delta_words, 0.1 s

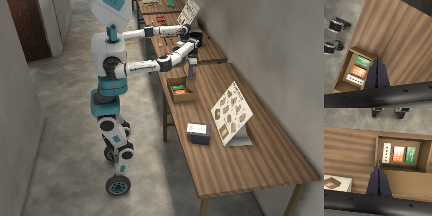R 186 1020 1726, -4 100 -1, -10 1 99, 2. L 154 1024 1985, -4 100 0, 72 3 69, 2. Base. Camera 2039, -1 60 80, 100 1 0

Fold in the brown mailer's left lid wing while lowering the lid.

R away 1 tipaway 0 open 2 L left 12 up 1 near 18 tipaway 1 ccw 22 open 2 B500500500
